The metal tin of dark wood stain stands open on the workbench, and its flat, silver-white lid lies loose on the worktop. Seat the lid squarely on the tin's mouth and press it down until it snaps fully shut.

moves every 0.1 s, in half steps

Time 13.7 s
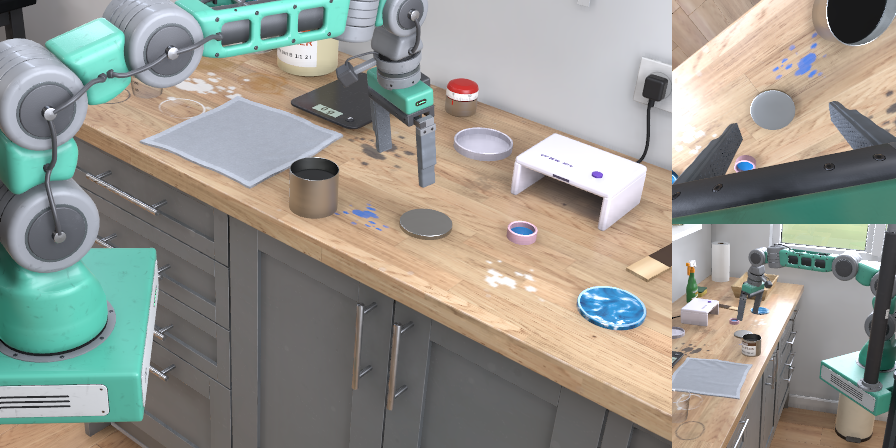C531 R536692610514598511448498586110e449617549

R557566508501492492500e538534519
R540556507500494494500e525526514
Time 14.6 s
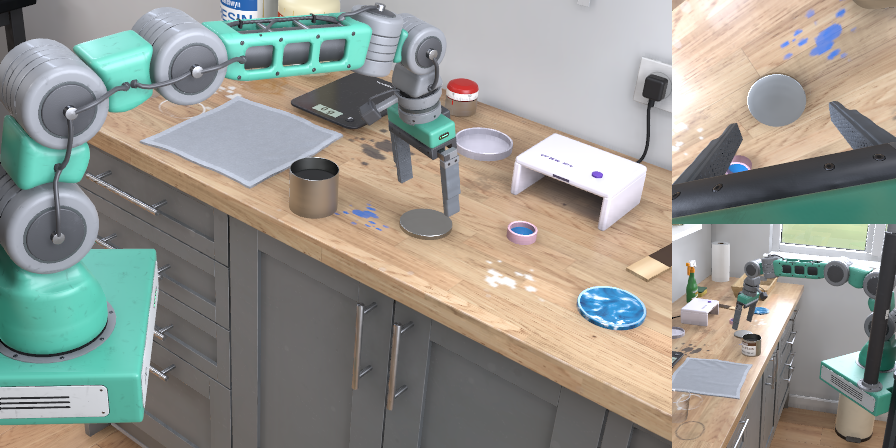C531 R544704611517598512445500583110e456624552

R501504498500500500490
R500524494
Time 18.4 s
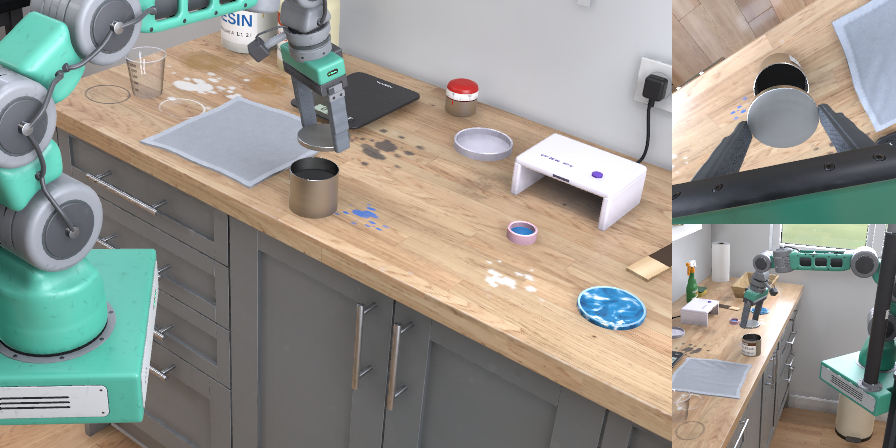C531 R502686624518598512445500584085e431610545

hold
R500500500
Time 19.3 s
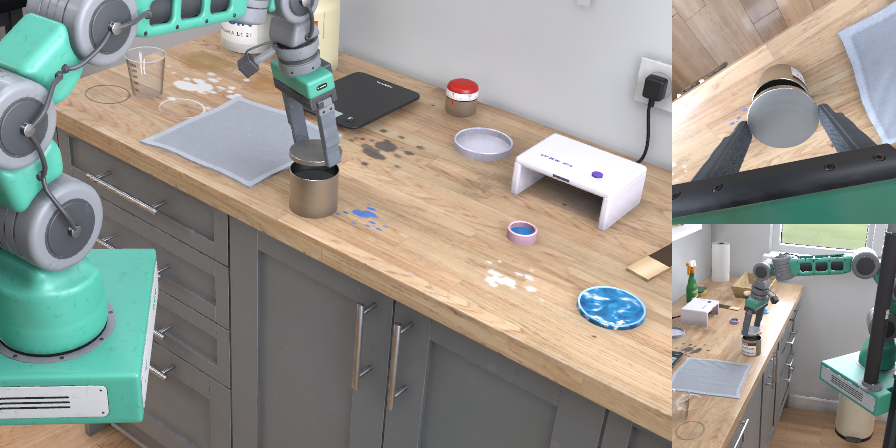C531 R500693623520598508445505583085e430611546

R499524497493500495500
R499516497
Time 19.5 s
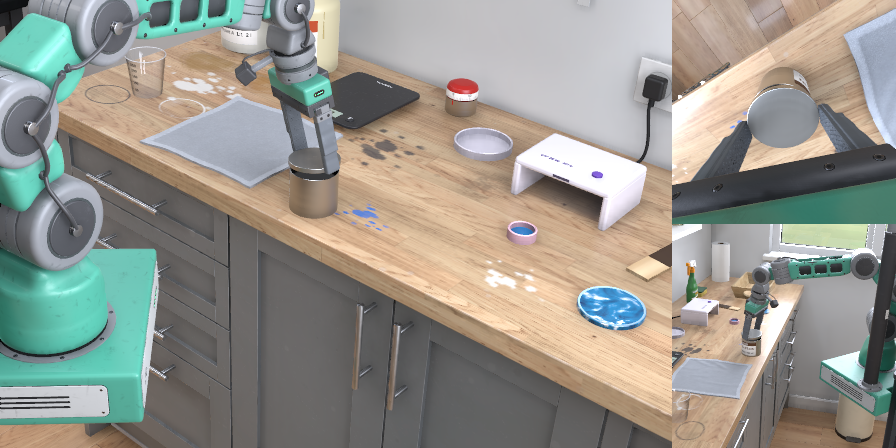C531 R499696622522598505445508583085e430611547

R500514500
R501510498504500501500
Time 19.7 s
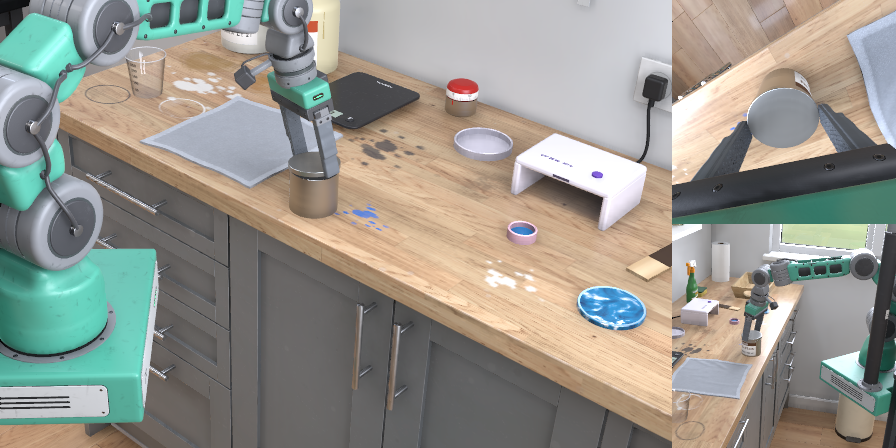C531 R499698622522597505445508583085e430611547

R501506496505500504500
R501504496509500506500
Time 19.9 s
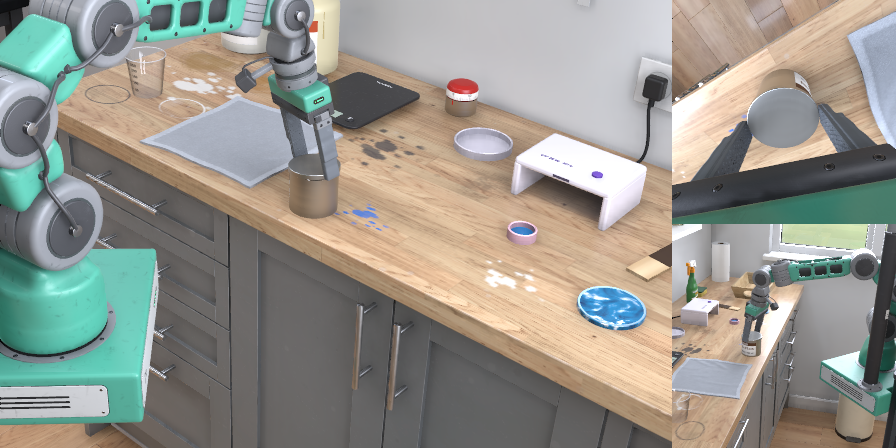C531 R499698622521598506445506583085e430611546

R501506498510500506500
R500512500509500506500
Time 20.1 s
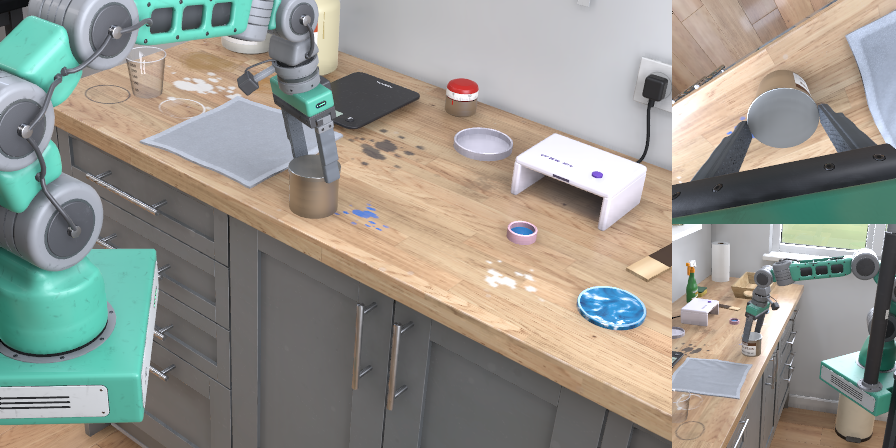C531 R500699622519598510445502583085e430611545

R500516500
hold
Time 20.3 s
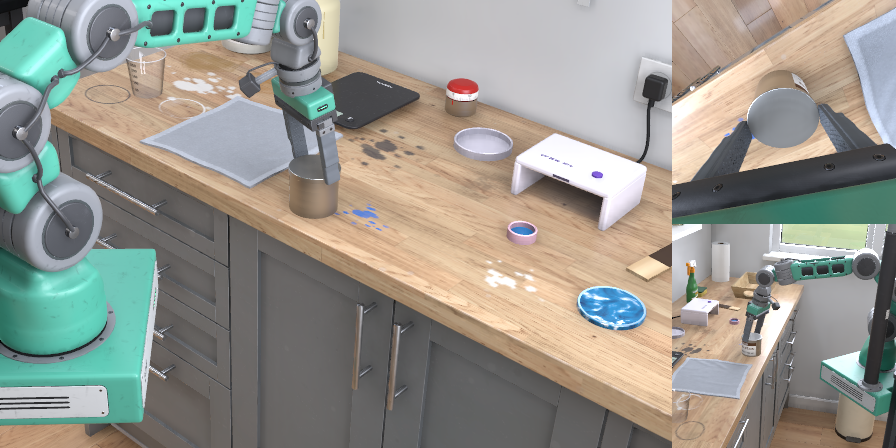C531 R500699622518598512445500583085e430611544

hold
R499508497
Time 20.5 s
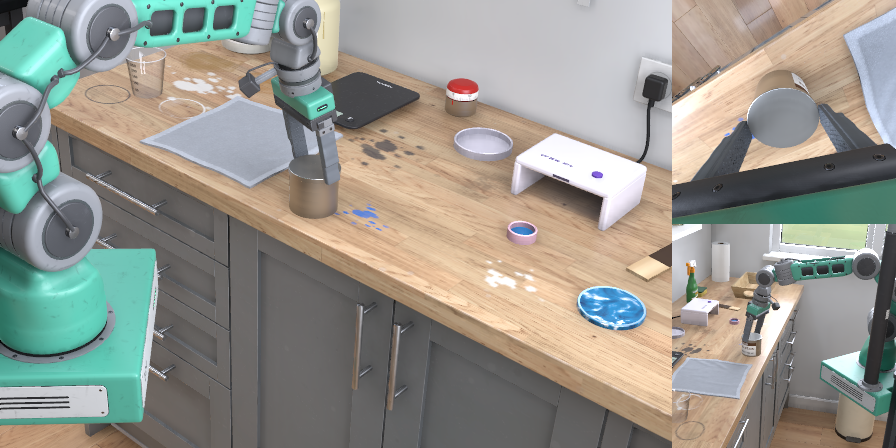C531 R500699622518598512445500583085e430611544

R499502497497500501511
hold
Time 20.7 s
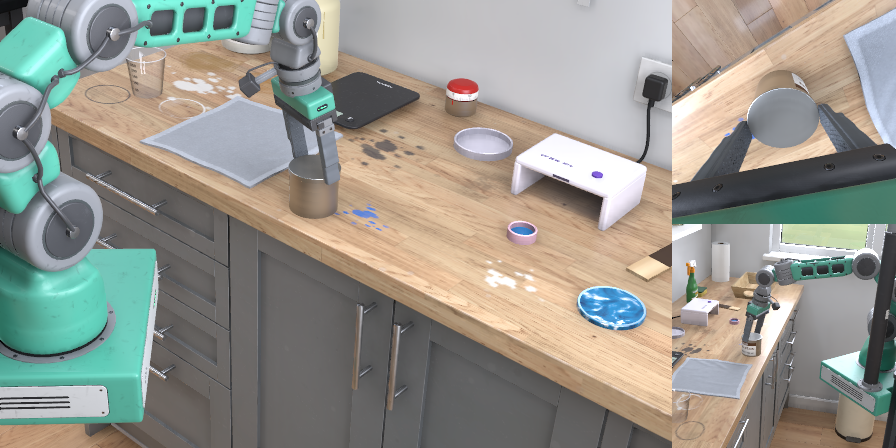C531 R500699622518598512445500583085e430611544

hold
hold
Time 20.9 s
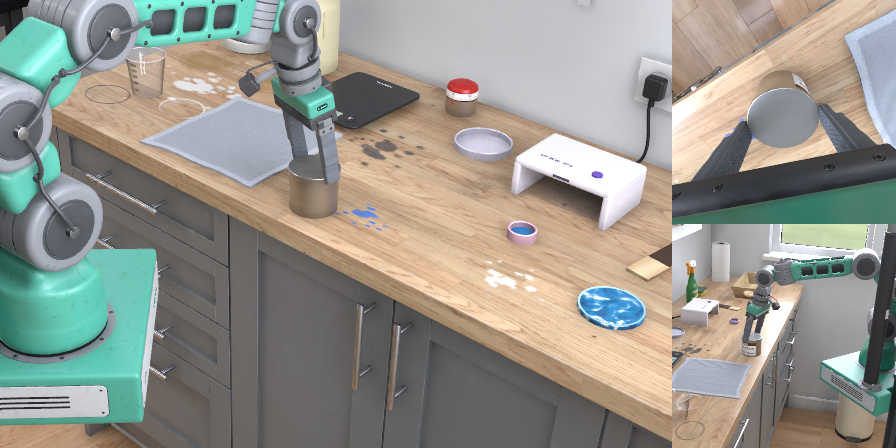C531 R500699622518598511445500583087e430611544

hold
hold
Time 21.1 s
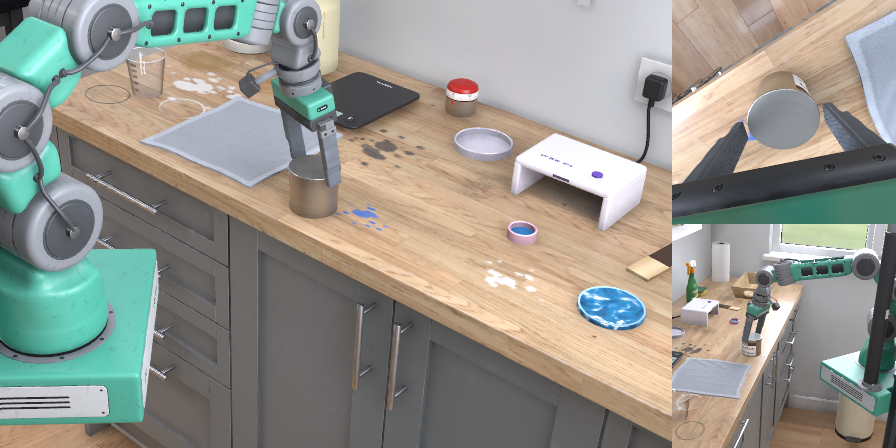C531 R500700622517598511445500584096e430611544

R502496501
R507484505
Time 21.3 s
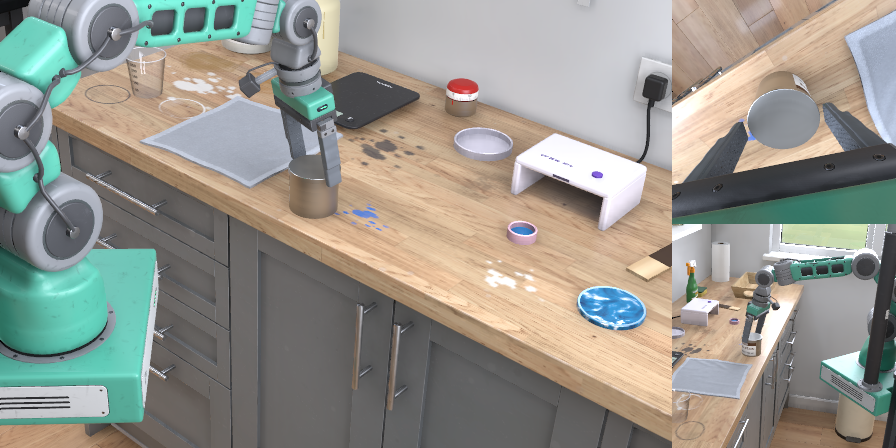C531 R500699622517598511445500583096e430611544

R512474509
R510480506
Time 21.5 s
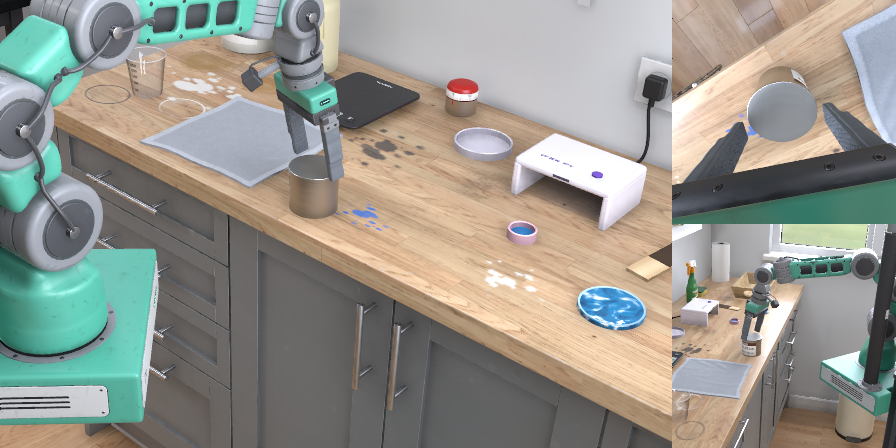C531 R501696623518598511445500584096e431611545

R504494501
hold
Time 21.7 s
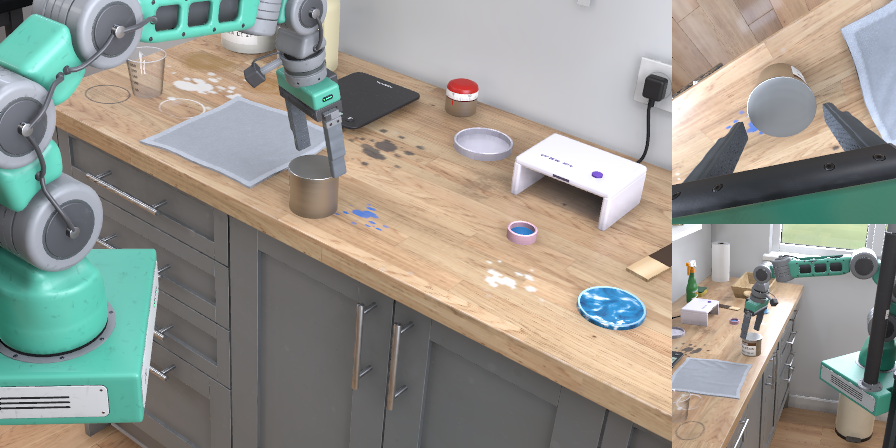C531 R501696623517598511445500584096e431611545

R500500500500500500468
R500500500
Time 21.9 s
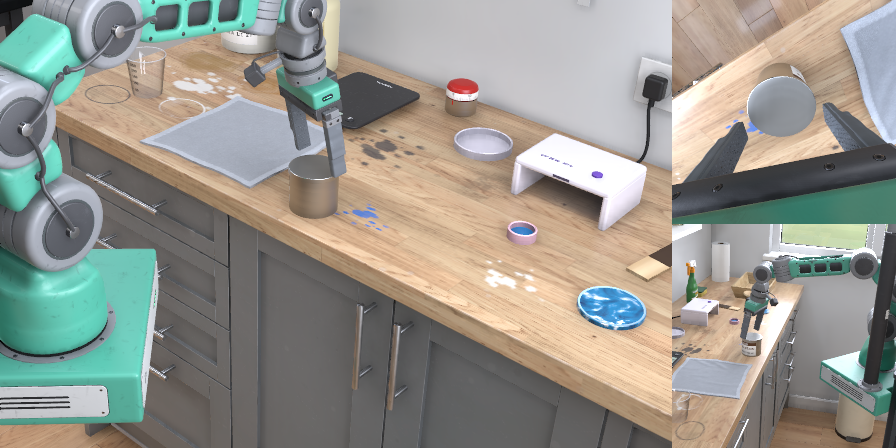C531 R501696623517598511445500584096e431611545

Re496520494
Re496520494
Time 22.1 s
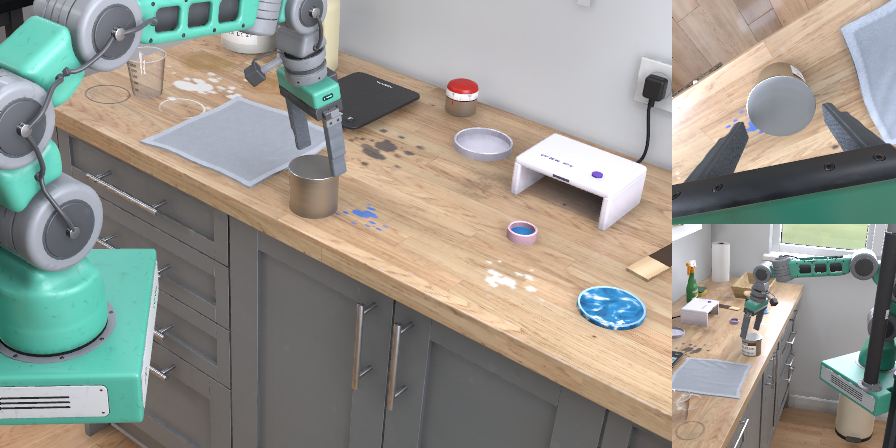C531 R501696623517598511445500583090e431612545

hold
hold
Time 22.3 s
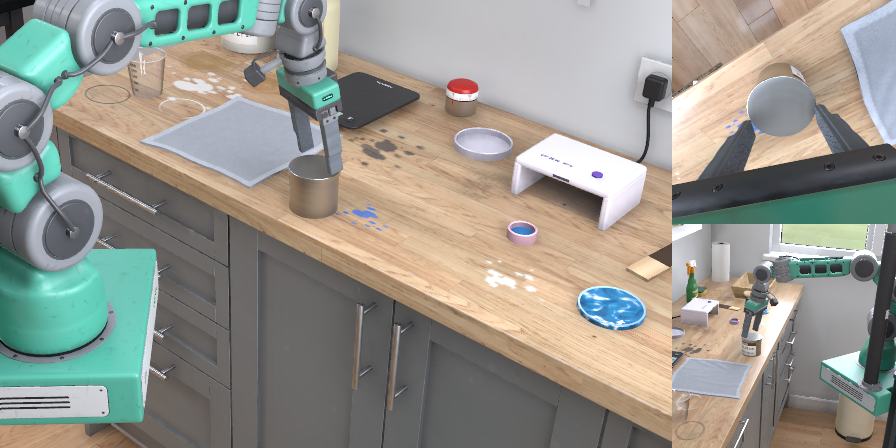C531 R501696623517598511445500583072e431613545

hold
hold
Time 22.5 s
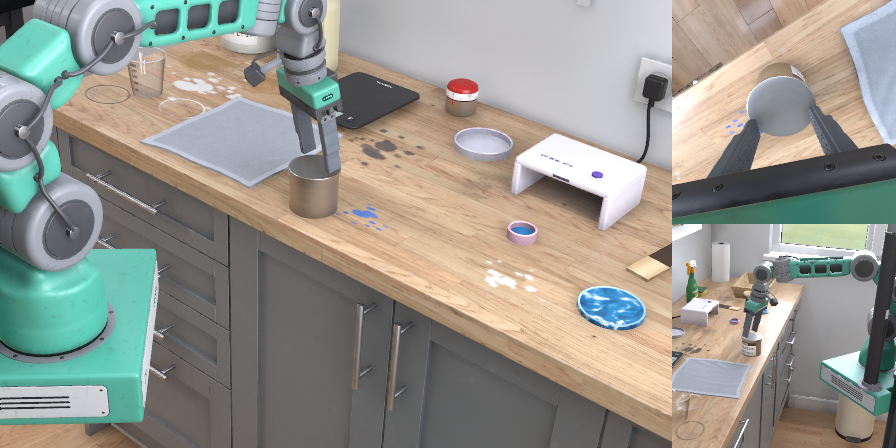C531 R501696623517598511445500583064e431613545

R500502500
R500510500
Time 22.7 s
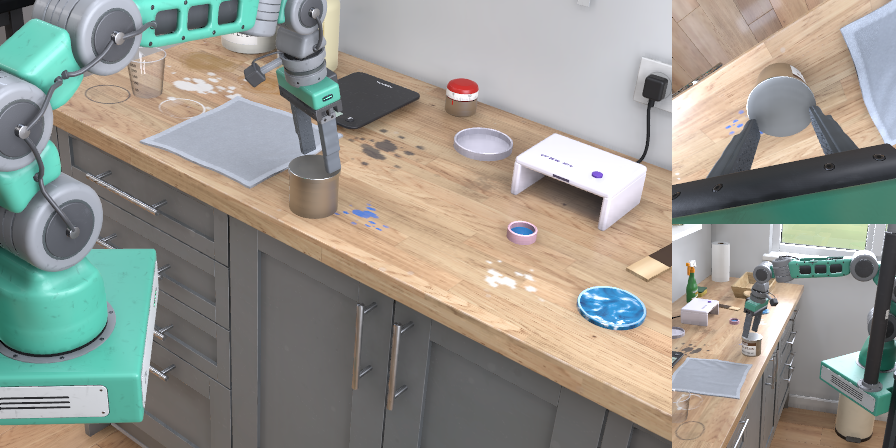C531 R501696623517598511445500584064e431613545

R498518499
R498524499
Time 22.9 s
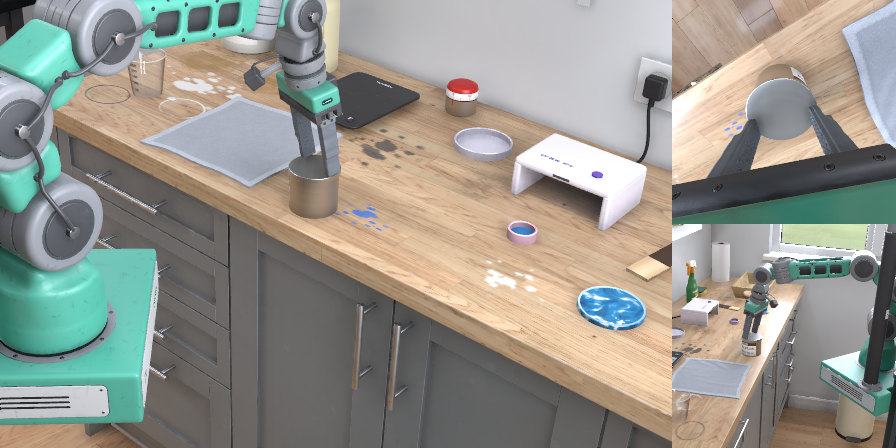C531 R501697623518598511445500584064e431613545

R498526499
R499536497
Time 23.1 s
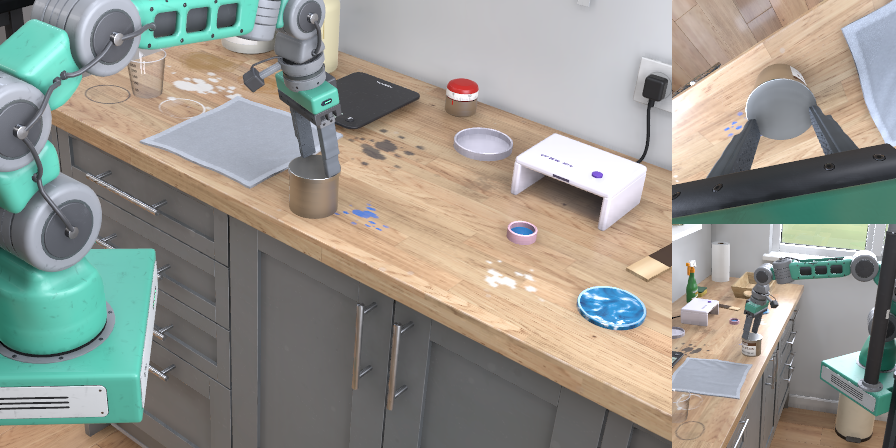C531 R501698623518598512445500584064e431613545

R499544497
R497544497
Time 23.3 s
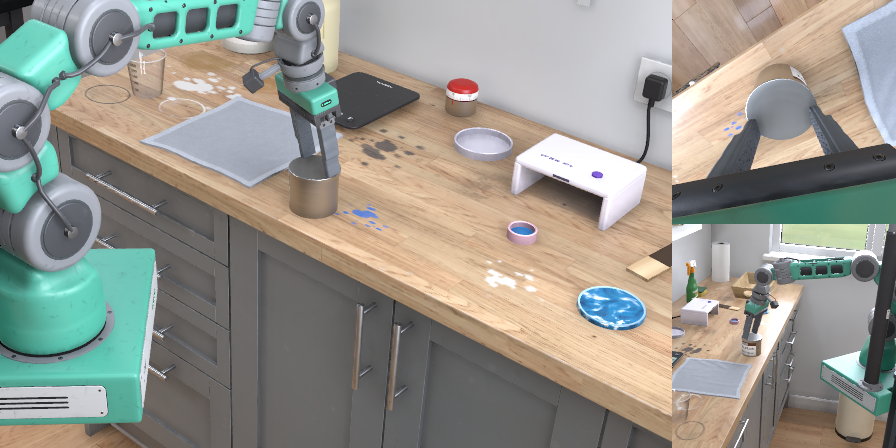C531 R501698623518598512445500584064e431613545

hold
hold
R499516497
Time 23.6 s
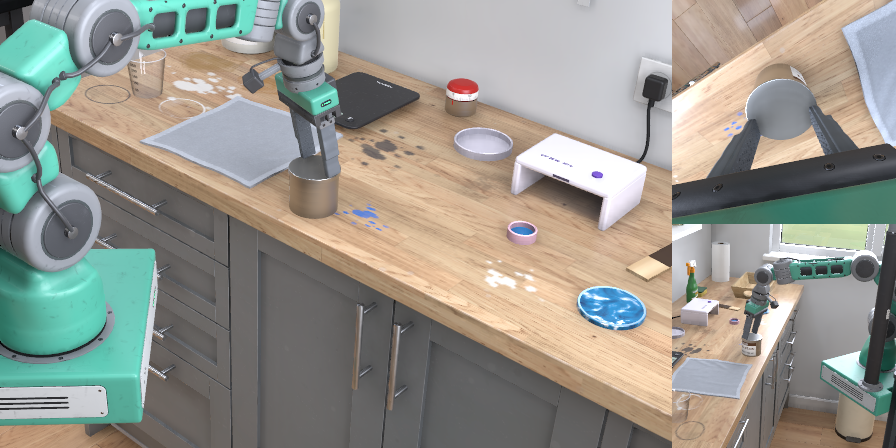C531 R501698623518598512445500584064e431613545

R497488497499498504540
R495462496499498502540
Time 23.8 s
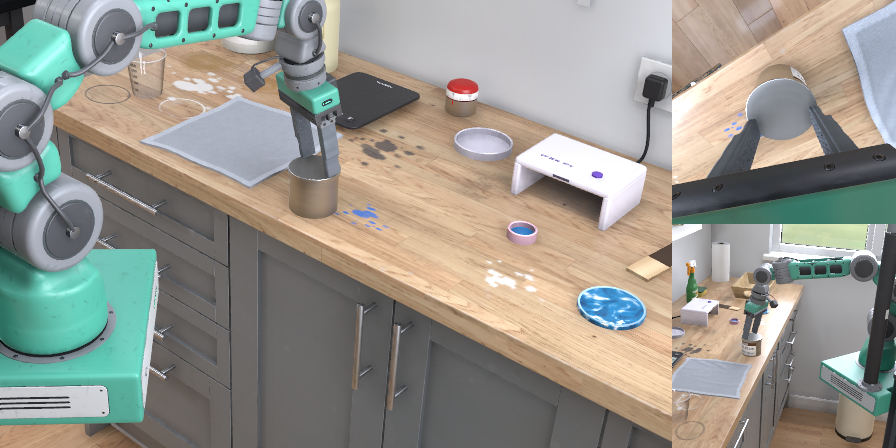C531 R501697623517598511445500583064e431613545

R493434495501500498540
R488420493501500498540
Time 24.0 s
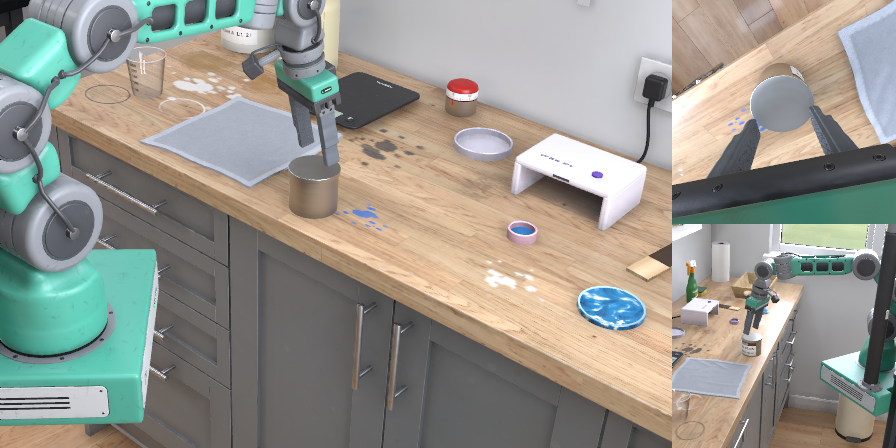C531 R500690622517598512445500583064e430611544

R483416489500500500540
R484420487500500500539
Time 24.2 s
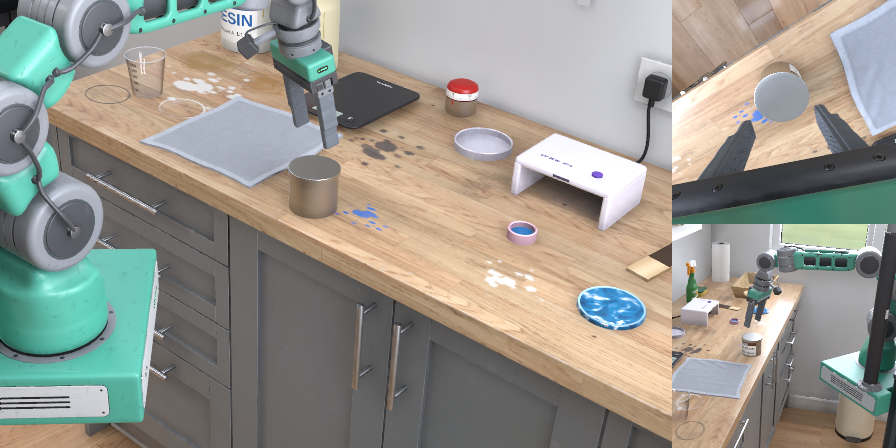C531 R499682621518598512444500583081e428609542

R487436490
R493466497
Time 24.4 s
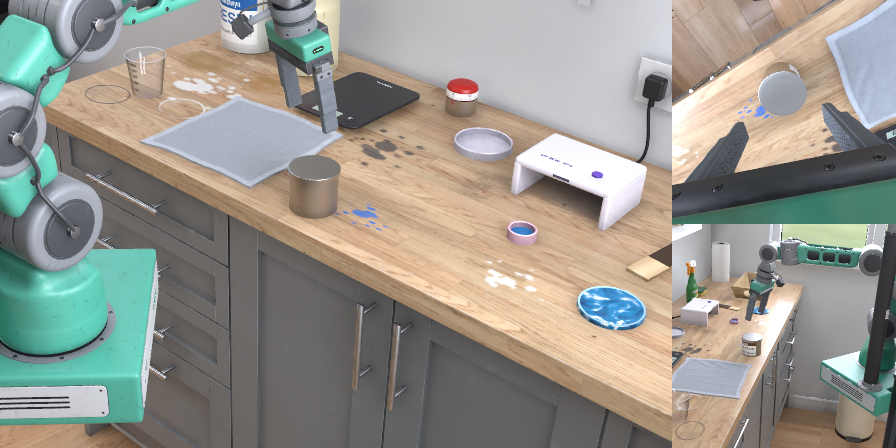C531 R497674620518598512444500583099e426607540

R498490499
Re504510506
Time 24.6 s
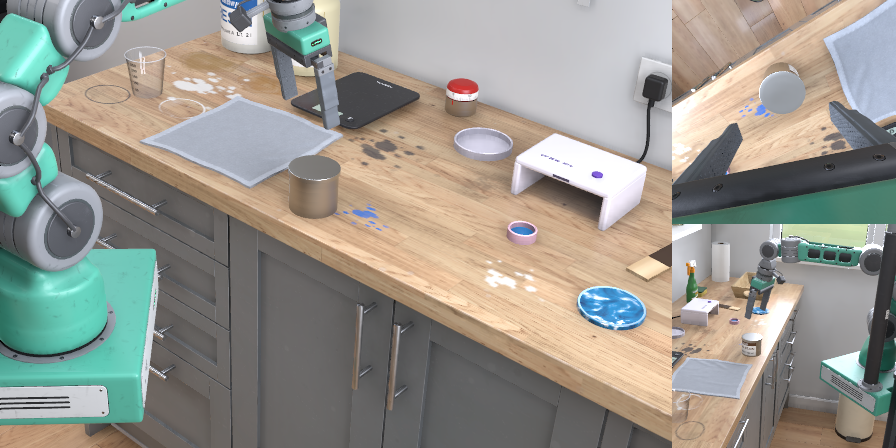C531 R497673620518598512445500583110e426607540

hold
hold
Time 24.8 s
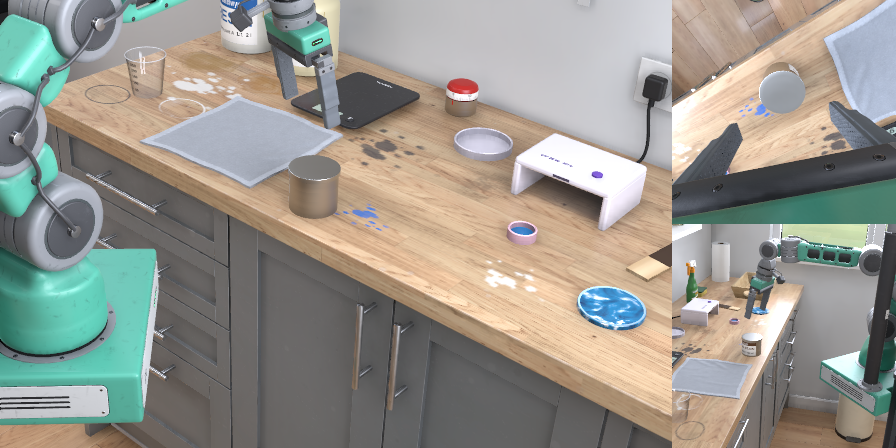C531 R497673620518598512445500583110e426607540

hold
hold
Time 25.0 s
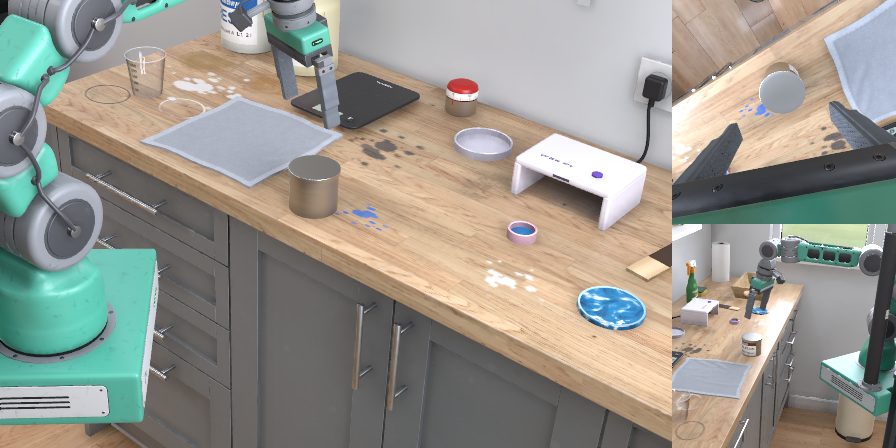C531 R497673620518598512445500583110e426607540

hold
hold
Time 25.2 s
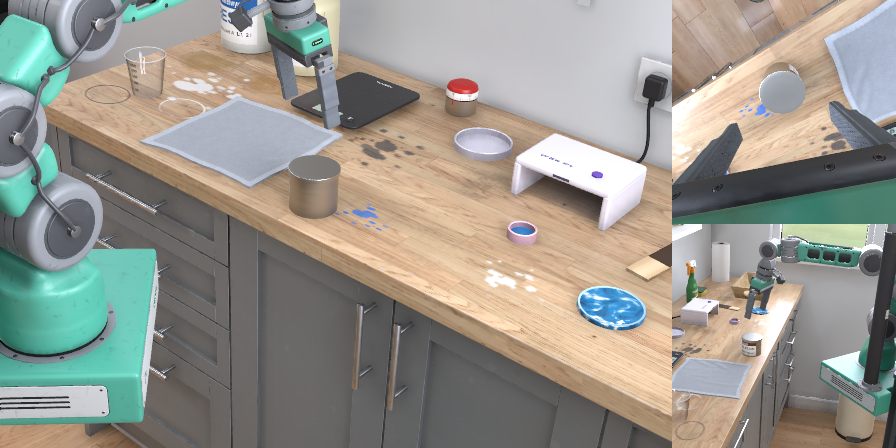C531 R497673620518598512445500583110e426607540

hold
hold
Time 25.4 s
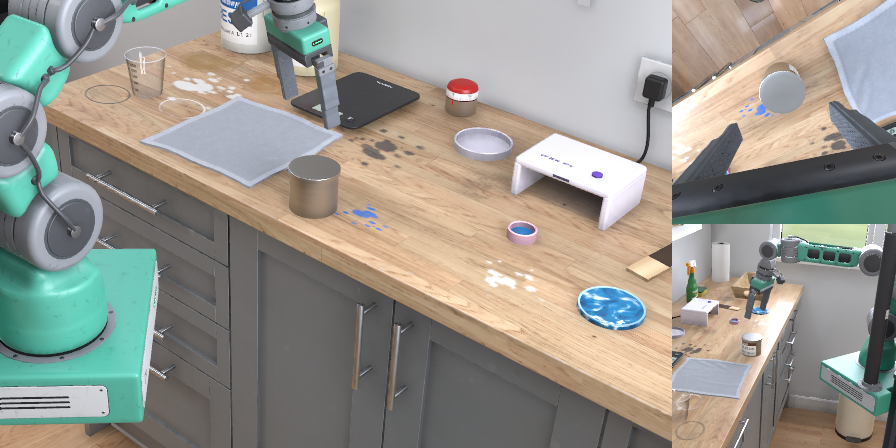C531 R497673620518598512445500583110e426607540

hold
hold
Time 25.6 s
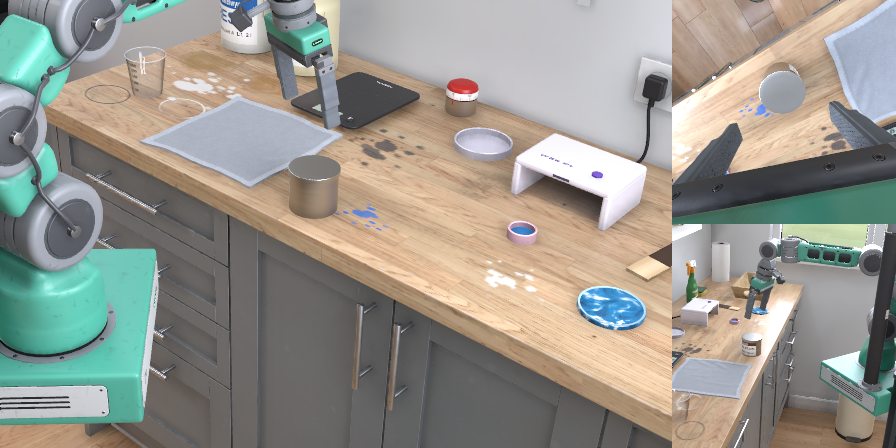C531 R497673620518598512445500583110e426607540

done
